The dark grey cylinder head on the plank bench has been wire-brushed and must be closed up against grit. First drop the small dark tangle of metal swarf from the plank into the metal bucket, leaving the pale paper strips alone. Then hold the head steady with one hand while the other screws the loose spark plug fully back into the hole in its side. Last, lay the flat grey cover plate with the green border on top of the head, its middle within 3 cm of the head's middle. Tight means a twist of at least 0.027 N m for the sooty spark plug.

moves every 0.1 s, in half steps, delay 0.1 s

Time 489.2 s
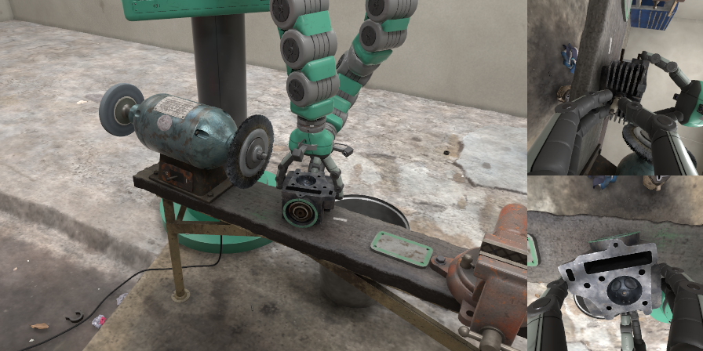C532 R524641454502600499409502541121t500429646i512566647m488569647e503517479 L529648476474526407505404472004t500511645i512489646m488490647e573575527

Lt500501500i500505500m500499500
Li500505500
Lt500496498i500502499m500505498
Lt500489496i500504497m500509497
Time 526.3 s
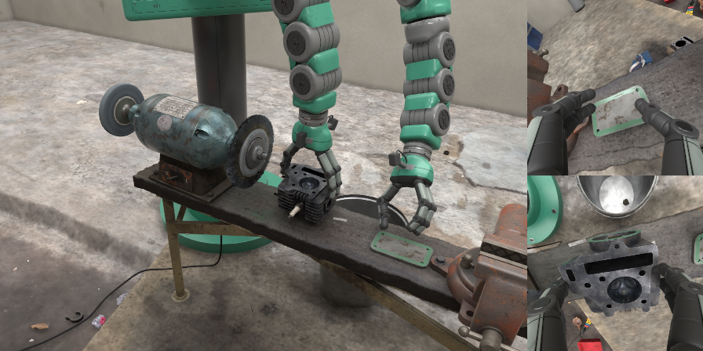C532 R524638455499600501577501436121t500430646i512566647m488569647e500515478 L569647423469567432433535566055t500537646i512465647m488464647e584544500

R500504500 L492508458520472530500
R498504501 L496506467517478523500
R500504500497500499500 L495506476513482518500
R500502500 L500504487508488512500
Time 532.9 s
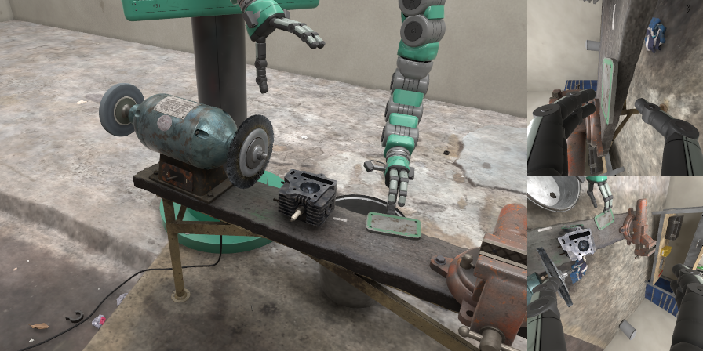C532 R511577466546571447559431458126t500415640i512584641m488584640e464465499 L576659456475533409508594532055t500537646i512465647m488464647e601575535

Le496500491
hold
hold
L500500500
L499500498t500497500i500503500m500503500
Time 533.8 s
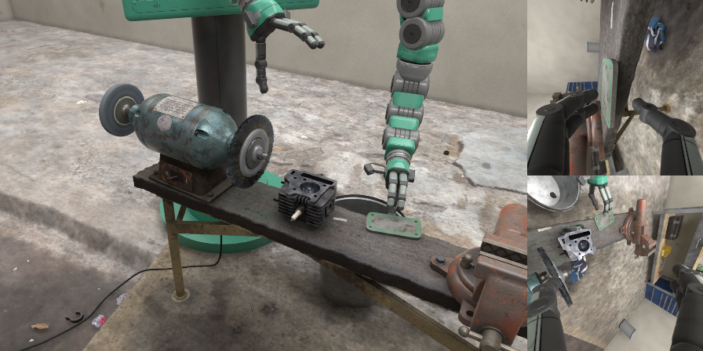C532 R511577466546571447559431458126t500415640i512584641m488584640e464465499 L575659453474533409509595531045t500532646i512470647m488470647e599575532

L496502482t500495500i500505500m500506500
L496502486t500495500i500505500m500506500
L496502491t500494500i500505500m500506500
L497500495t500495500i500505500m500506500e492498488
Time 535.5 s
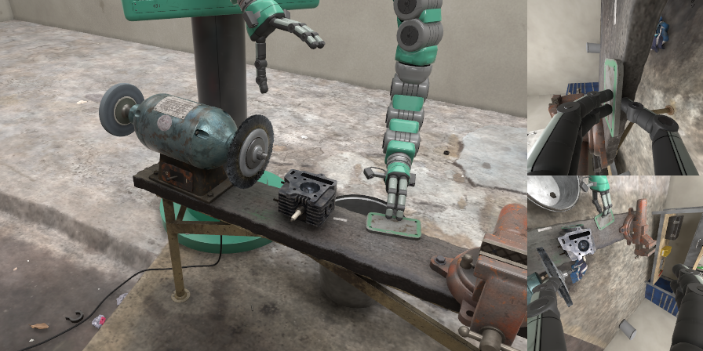C532 R511577466546571447559431458126t500415640i512584641m488584640e464465499 L574659449474533409509595531005t500513646i512490647m488491647e598574529

L502460504496502502500
L503456503t500477488
L499454503495502503500t500479489i500518491m500521490
L494454505495502503500i500519490m500522489
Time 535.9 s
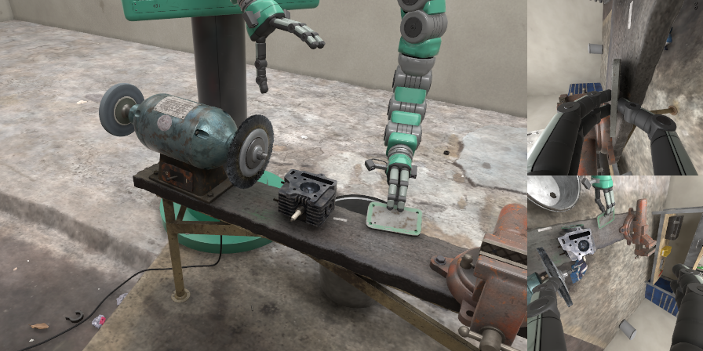C532 R511577466546571447559431458126t500415640i512584641m488584640e464465499 L574651450473531409509595530001t500509644i512490647m488490647e599567528

L485456511495502503500
L478456510492504502500
L475460512492504502500
L476468511495502503500
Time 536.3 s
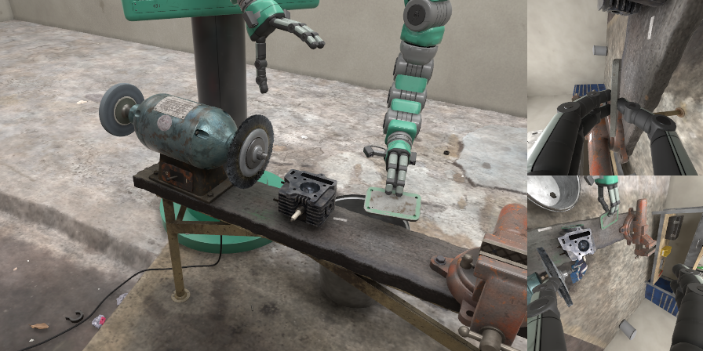C532 R511577466546571447559431458126t500415640i512584641m488584640e464465499 L571642452471527408508596525001t500509644i512490647m488490647e599561527

L484480508496502502500
L493490503
hold
hold
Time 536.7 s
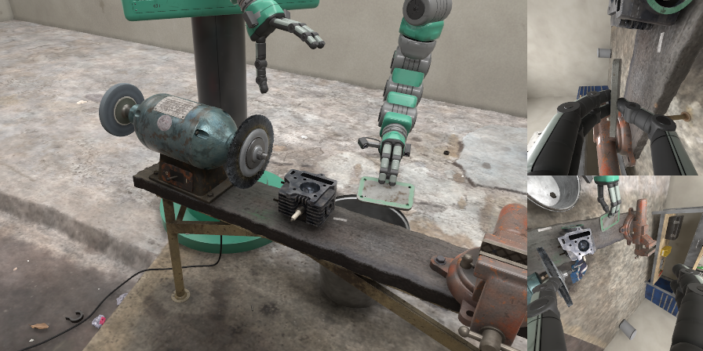C532 R511577466546571447559431458126t500415640i512584641m488584640e464465499 L568638453470525408508597524001t500509644i512490647m488490647e598559527

hold
L494482505498502501500t500481490i500520489
L484462509498504501500
L475452513498506501500
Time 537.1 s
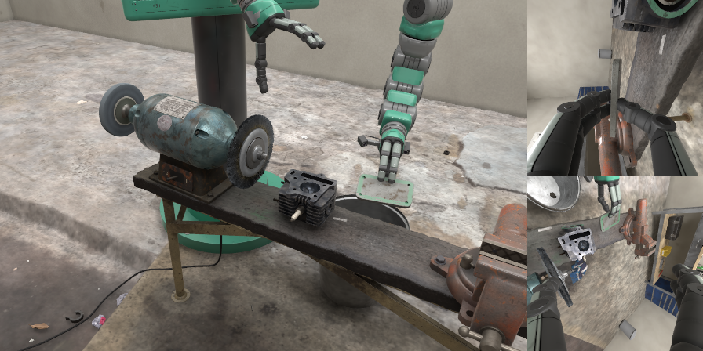C532 R511577466546571447559431458126t500415640i512584641m488584640e464465499 L566635455469524408508597523001t500509644i512490647m488490647e598556527

L470454516498508501500
L457466522498510501500
L444480528498512501500
L437490531496514502500
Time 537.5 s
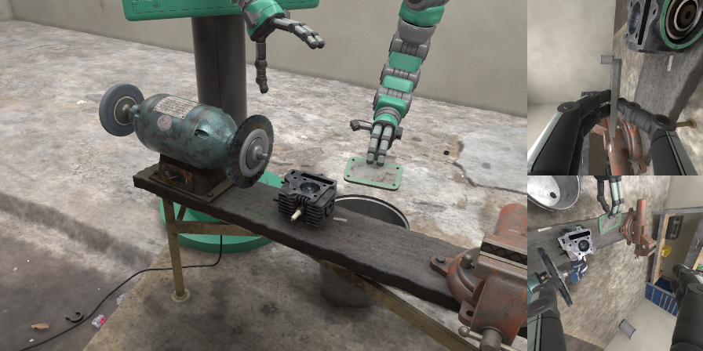C532 R511577466546571447559431458126t500415640i512584641m488584640e464465499 L558627459463524410509597522001t500509644i512490647m488490647e596549526

L435496532496514502500
L435502532496512502500
L435502532498512501500
L435504532498512501500
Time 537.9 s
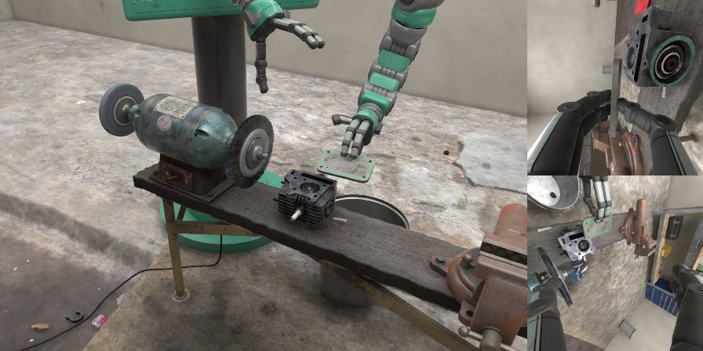C532 R511577466546571447559431458126t500415640i512584641m488584640e464465499 L544627466456522413510598520001t500509644i512490647m488490647e591551525

L439506530498512501500
L452516524498510501500
L467524515498508501500t500481492i500521489m500523489
L484528508
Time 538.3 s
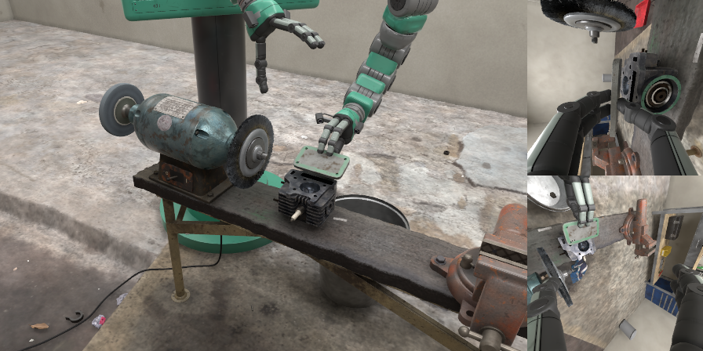C532 R511577466546571447559431458126t500415640i512584641m488584640e464465499 L534630471450521416511598518002t500509644i512490647m488491647e588555526

L494530505
L499526503
L500520500
L501518497
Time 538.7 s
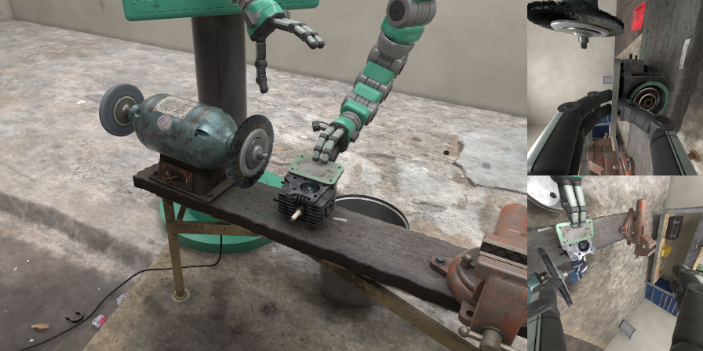C532 R511577466546571447559431458126t500415640i512584641m488584640e464465499 L533635471449521416511598517002t500510645i512491646m488491648e589561528

L499518498t500480489i500520489m500522488
L498512496
L496506495
hold
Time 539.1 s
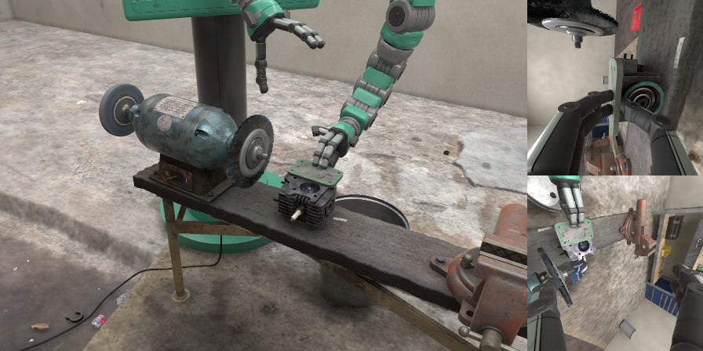C532 R511577466546571447559431458126t500415640i512584641m488584640e464465499 L533638470449520416511598517002t500511646i512492646m488492647e589564528

L499500498t500477488i500518490m500520489
hold
hold
Lt500483492i500514493m500515493
Lt500494498i500505498m500505498
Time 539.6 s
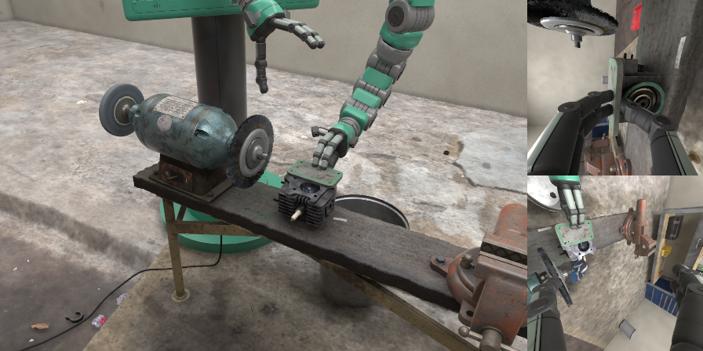C532 R511577466546571447559431458126t500415640i512584641m488584640e464465499 L532638470449520416511598517004t500512646i512491646m488491647e589564528

Lt500501500i500499500m500499500
Lt500501500i500499500m500499500
Lt500501500i500498500m500499500
Lt500502500i500498500m500498500
Lt500505499i500495500m500493499
Lt500511499i500489500m500488499
Lt500512499i500486500m500486499
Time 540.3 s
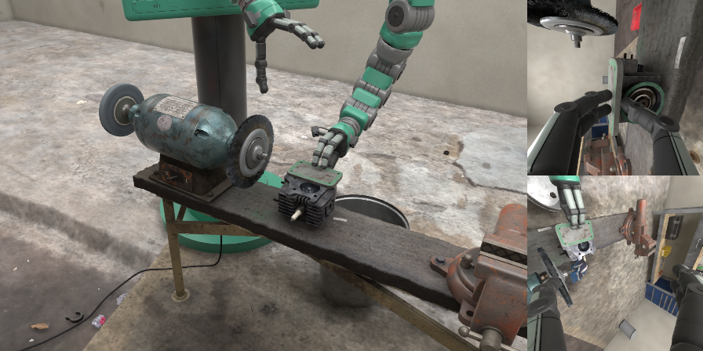C532 R511577466546571447559431458126t500415640i512584641m488584640e464465499 L532638470449521416511598517017t500519646i512485646m488484647e589564528

Lm500490500
Lt500504500
hold
L501500502502500499500
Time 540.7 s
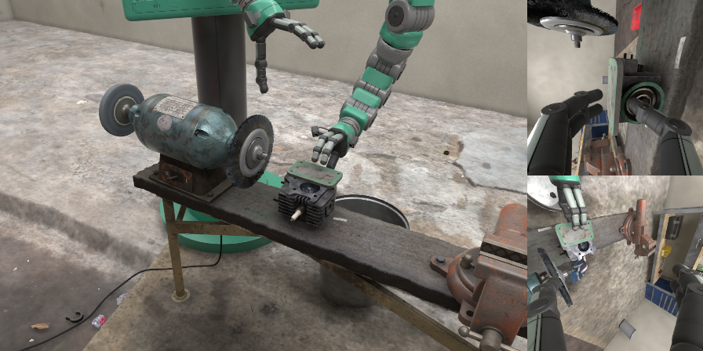C532 R511577466546571447559431458126t500415640i512584641m488584640e464465499 L532638470449521416511598517035t500527645i512474646m488475646e589564528

L509500516509500496500
L516500530517500490500
L521500537522500486500
L520502535524500485500
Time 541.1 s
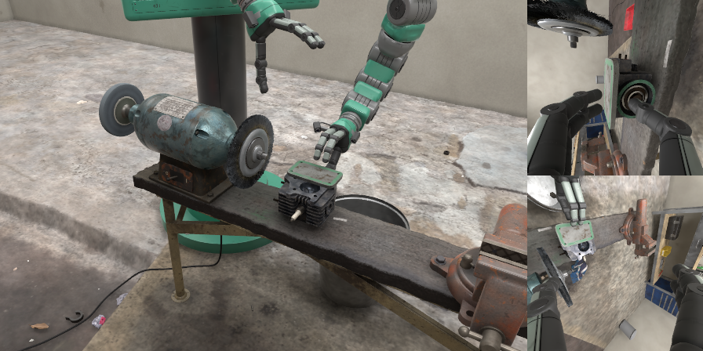C532 R511577466546571447559431458126t500415640i512584641m488584640e464465499 L535638475451532419516595527036t500527645i512474646m488475646e589556527

L515508524529500482500
L508512512531500481500
L502512504521500488500
L499510498
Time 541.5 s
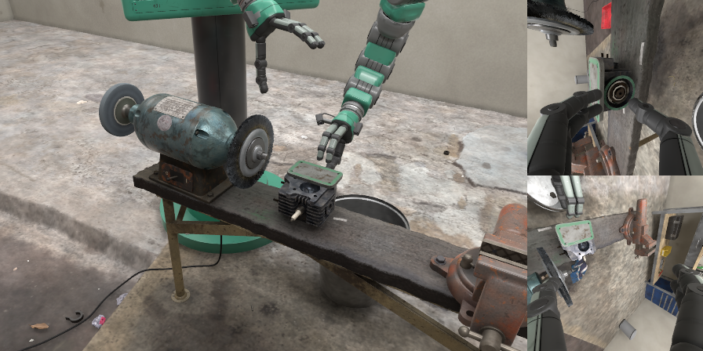C532 R511577466546571447559431458126t500415640i512584641m488584640e464465499 L537641479455551426526586544036t500527645i512474646m488474646e583544520

L498504492506500495500
L495502489510500493500
L489500481
L485500476
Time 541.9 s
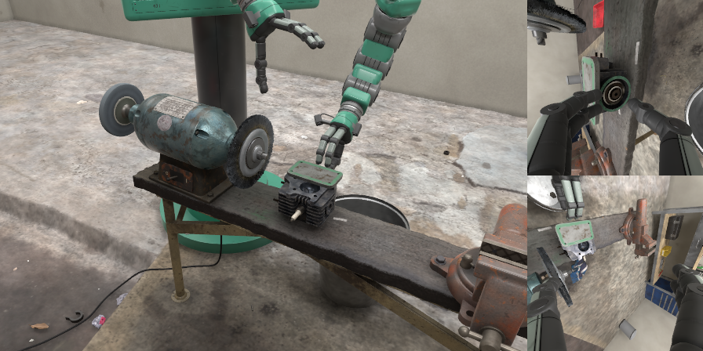C532 R511577466546571447559431458126t500415640i512584641m488584640e464465499 L536641477457555429529583548036t500527645i512474646m488474646e578541516

L484502474
L484502474
L484500474
L487500477m500499500
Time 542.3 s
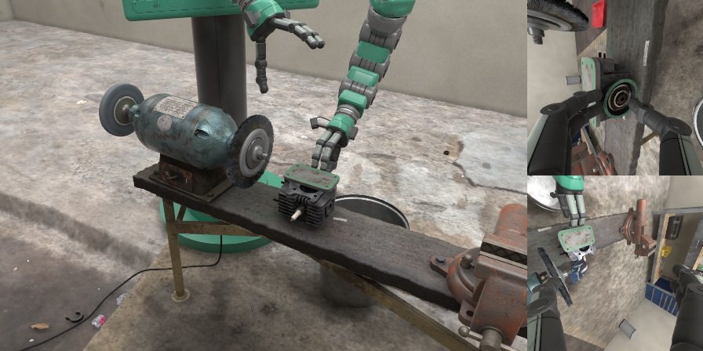C532 R511577466546571447559431458126t500415640i512584641m488584640e464465499 L533642472457556429529583548036t500527645i512474646m488475646e573541512

L491500484
L493500490
Li500500501
hold
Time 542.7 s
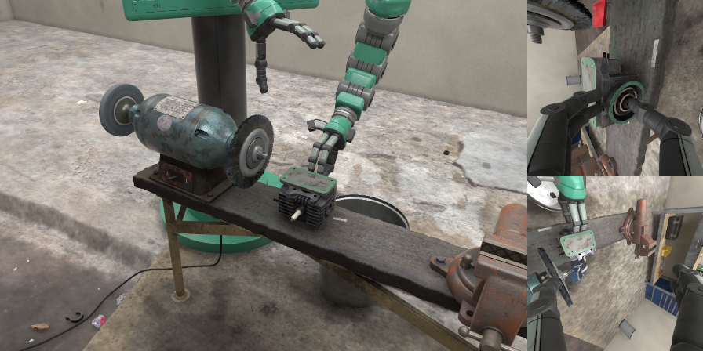C532 R511577466546571447559431458126t500415640i512584641m488584640e464465499 L531642469457556429529583548036t500527645i512474646m488474646e571541511

L500500500
hold
L501498502t500503500i500497500m500497500
L509492516t500508500i500491500m500492500
L519484531t500513500i500486499m500486500
L528476542t500511500
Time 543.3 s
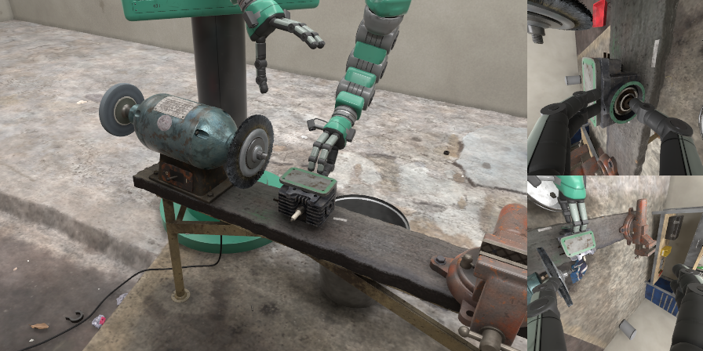C532 R511577466546571447559431458126t500415640i512584641m488584640e464465499 L533640471457556429529583548046t500532645i512469647m488469646e573539512

L534470546i500493500
L543460551t500503500i500497500
L547452553500502500500
L551448549
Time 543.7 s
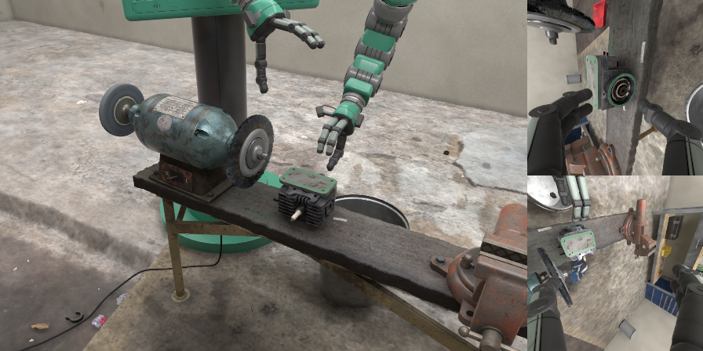C532 R511577466546571447559431458126t500415640i512584641m488584640e464465499 L540633481458556429529583548064t500541645i512460647m488460646e582532520

L549452546
L539460537
L529470529
L516484515
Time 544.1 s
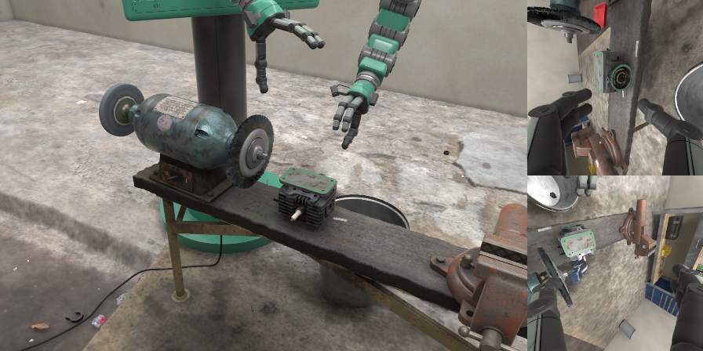C532 R511577466546571447559431458126t500415640i512584641m488584640e464465499 L549624490457556429529583548064t500541645i512460647m488460646e589523527

hold
hold
hold
L500500500
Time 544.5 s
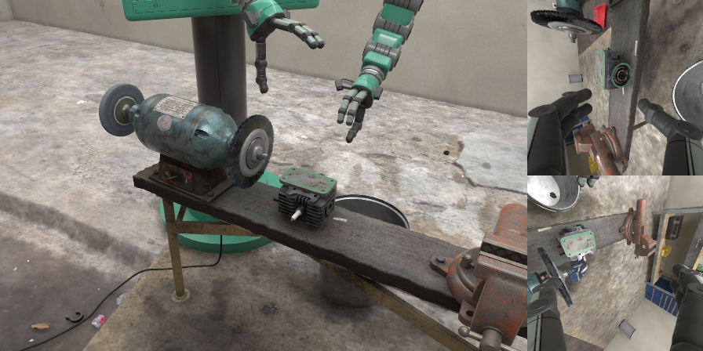C532 R511577466546571447559431458126t500415640i512584641m488584640e464465499 L551623491457556429529583548064t500541645i512460647m488460646e590523528

hold
hold
hold
hold
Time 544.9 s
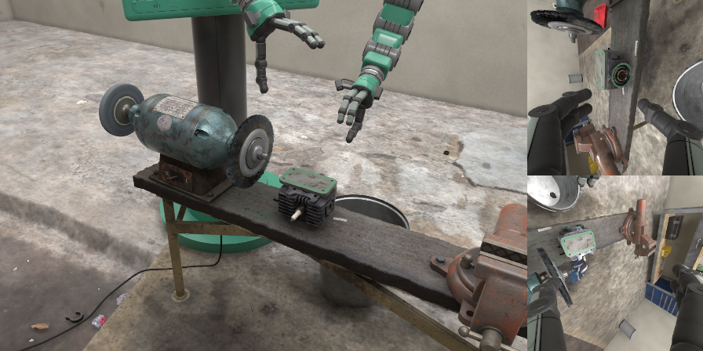C532 R511577466546571447559431458126t500415640i512584641m488584640e464465499 L551623491457556429529583548064t500541645i512460647m488460646e590523528

hold
hold
hold
hold
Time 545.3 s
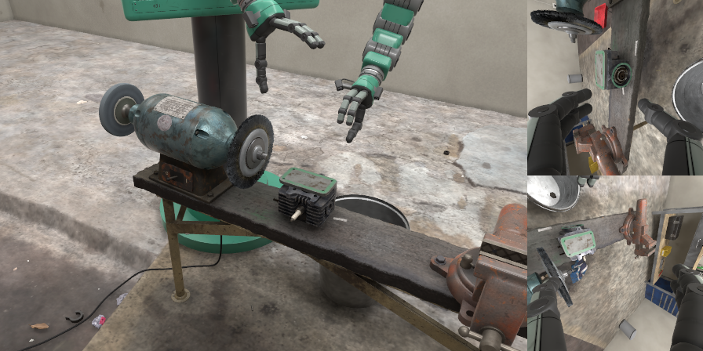C532 R511577466546571447559431458126t500415640i512584641m488584640e464465499 L551623491457556429529583548064t500541645i512460647m488460646e590523528

done
